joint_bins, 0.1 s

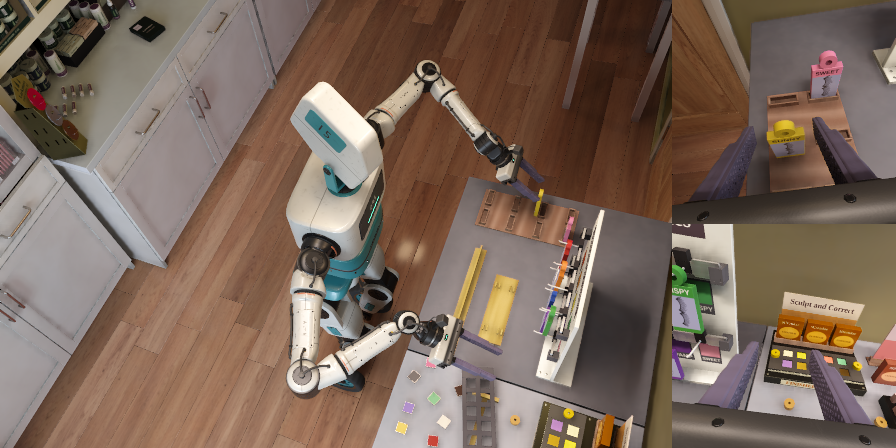R joints 71 75 -74 128 25 -57 72, 579 -315 279, 91 -1 -41, -1 -100 0, 63. L joints 96 74 -116 110 43 -39 61, 578 384 131, 72 0 -70, -1 -100 0, 70. Torso joints 383. Base. Camera 590 -928 1897, -29 47 -83, 93 35 -13

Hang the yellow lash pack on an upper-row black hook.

128 128 128 128 128 128 128 125 122 124 128 123 122 132 134 140 128 128 128 128
